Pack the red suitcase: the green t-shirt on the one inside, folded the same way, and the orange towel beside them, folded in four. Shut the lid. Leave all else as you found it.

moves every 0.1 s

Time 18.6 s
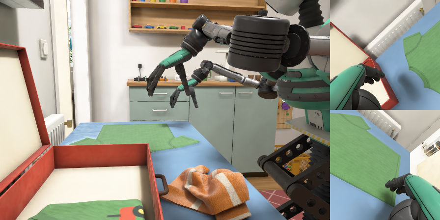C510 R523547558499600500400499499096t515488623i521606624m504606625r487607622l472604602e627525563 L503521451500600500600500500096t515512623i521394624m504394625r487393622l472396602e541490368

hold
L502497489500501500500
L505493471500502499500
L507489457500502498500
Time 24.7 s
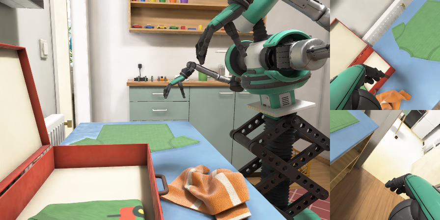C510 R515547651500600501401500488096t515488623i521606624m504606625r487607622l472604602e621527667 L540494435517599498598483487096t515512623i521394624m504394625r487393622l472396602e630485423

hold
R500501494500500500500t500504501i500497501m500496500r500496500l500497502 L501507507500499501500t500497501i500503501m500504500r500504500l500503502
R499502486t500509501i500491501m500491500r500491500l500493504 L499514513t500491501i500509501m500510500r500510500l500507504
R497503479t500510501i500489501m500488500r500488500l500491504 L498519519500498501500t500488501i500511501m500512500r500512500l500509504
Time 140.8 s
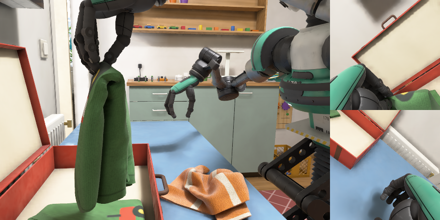C510 R513541469500600500401500487034t515522624i521571625m504571625r487571622l472574609e571525544 L471501353478598498597522512000t513462624i522449626m503449627r487453622l473451609e573495316

L478507498499500503500
L478507498499500504500
L479509498500500504500
L479510498500500504500e494502505
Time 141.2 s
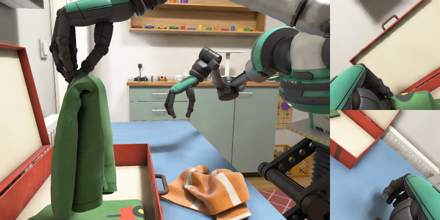C510 R513541469500600500401500487034t515522624i521571625m504571625r487571622l472574609e571525544 L462505352474597497596526511000t513462624i522449626m503449627r487453622l473451609e569497319

L480512497500500504500
L480511497499500504500
L481513497499500504500
L481511497
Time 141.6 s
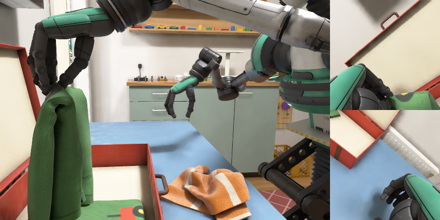C510 R513541469500600500401500487034t515522624i521571625m504571625r487571622l472574609e571526544 L454510351469595496595531511000t513462624i522449626m503449627r487453622l473451609e566499322

L482511497500500503500
L482509497500500503500
L482508498
L483506498500499502500
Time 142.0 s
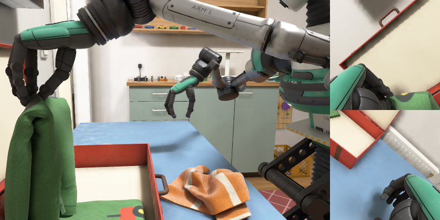C510 R513541469500600500401500487034t515522624i521571625m504571625r487571622l472574609e571526544 L447514350467594497594533511000t513462624i522449626m503449627r487453622l473451609e563500325

L484505498
L486505498
L487504498
L488503499
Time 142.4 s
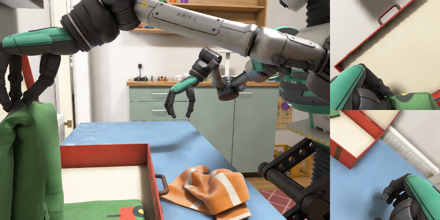C510 R513541469500600500401500487034t515522624i521571625m504571625r487571622l472574609e571526544 L441515349466594496593534511000t513462624i522449626m503449627r487453622l473451609e559500329

L489502499
hold
L498500500
hold
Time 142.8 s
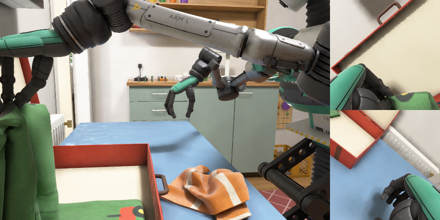C510 R513541469500600500401500487034t515522624i521571625m504571625r487571622l472574609e571526544 L438516349466594496593534511000t513462624i522449626m503449627r487453622l473451609e557500332

hold
hold
hold
hold
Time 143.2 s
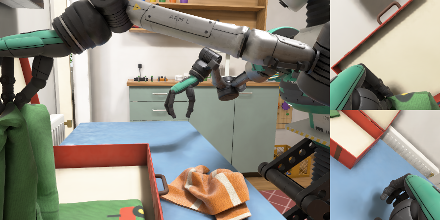C510 R513541469500600500401500487034t515522624i521571625m504571625r487571622l472574609e571526544 L438516349466594496593535511000t513462624i522449626m503449627r487453622l473451609e557500332

hold
hold
hold
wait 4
L500503500
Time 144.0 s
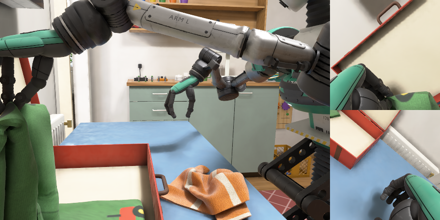C510 R513541469500600500401500487034t515522624i521571625m504571625r487571622l472574609e571526544 L438516349466594496593535511000t513462624i522449626m503449627r487453622l473451609e557500331

L501507500
L502511500
L502511500
L504511501500501499500
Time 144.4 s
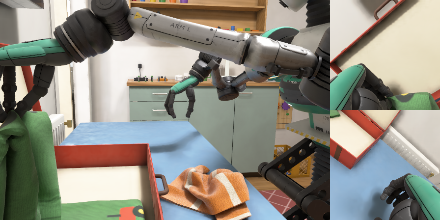C510 R513541469500600500401500487034t515522624i521571625m504571625r487571622l472574609e571526544 L439520349466594496593534511000t513462624i522449626m503449627r487453622l473451609e558502331

L507510501
L512510501500500499500
L514511501e511503489
L515510502500500499500
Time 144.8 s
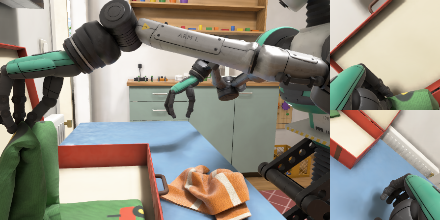C510 R513541469500600500401500487034t515522624i521571625m504571625r487571622l472574609e571525544 L443524349467594496594533511000t513462624i522449626m503449627r487453622l473451609e561504328

L516510502500500498500
L517512502500500497500
L516512502501500497500
L517511502501500497500
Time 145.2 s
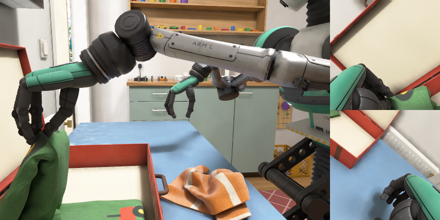C510 R513541469500600500401500487034t515522624i521571625m504571625r487571622l472574609e571525544 L448528350469595496594531511000t513462624i522449626m503449627r487453622l473451609e566506324

L518511503500500497500
L518511502500500497500
L518513503500500497500
L518512502501500497500
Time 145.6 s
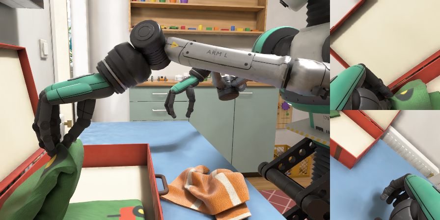C510 R513541469500600500401500487034t515522624i521571625m504571625r487571622l472574609e571525544 L456534351473596497596527511000t513462624i522449626m503449627r487453622l473451609e570507321

L518512503501500496500
L518512502501500496500
L518512503500500495500
L518512502500500496500
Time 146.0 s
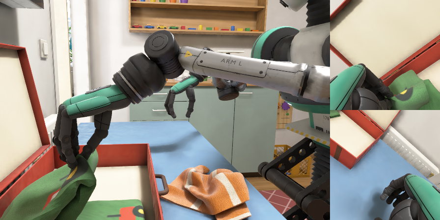C510 R513541469500600500401500487034t515522624i521571625m504571625r487571622l472574609e571525544 L464539352478598498597522511000t513462624i522449626m503449627r487453622l473451609e574509318

L517512502500500496500
L517513502501500496500
L516512503501500496500
L515511502501500495500e507498495
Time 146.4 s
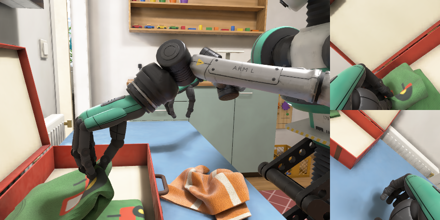C510 R513541469500600500401500487034t515522624i521571625m504571625r487571622l472574609e571525544 L471544353483599498598517512000t513462624i522449626m503449627r487453622l473451609e578509316

L514511502500500495500e505497495
L513511501500500495500
L513511502501500495500
L512509502501500496500
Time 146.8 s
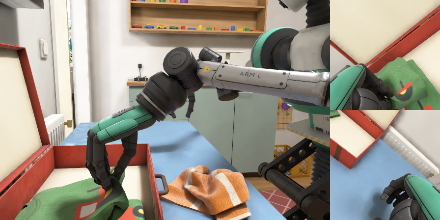C510 R513541469500600500401500487034t515522624i521571625m504571625r487571622l472574609e571526544 L476549354490599499599510512000t513462624i522449626m503449627r487453622l473451609e580509314

L512509502500500497500
L511509501500500497500
L509509501501500496500
L508508501
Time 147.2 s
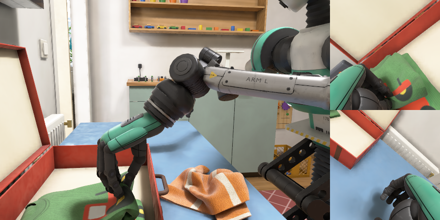C510 R513541469500600500401500487034t515522624i521571625m504571625r487571622l472574609e571526544 L481553354494600499599506512000t513462624i522449626m503449627r487453622l473451609e582509314

L507507501500500497500
hold
hold
hold
hold
